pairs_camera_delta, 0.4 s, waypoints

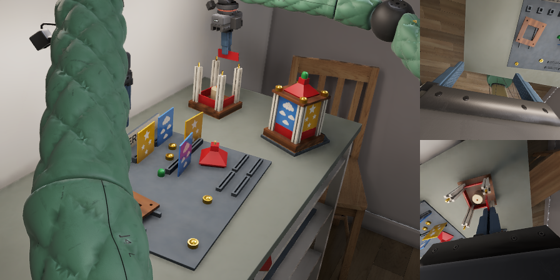R 53 -294 1615, -1 90 44, 62 -34 71, 2. L -174 -11 753, -8 87 48, 52 -37 77, 110. Base. Camera 709, 8 -87 -48

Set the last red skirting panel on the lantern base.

R: position x=+0 y=+10 z=+5 grip=-2 | L: position x=+0 y=+0 z=+0 | base forward=+0 left=+0 turn_left=+0.0
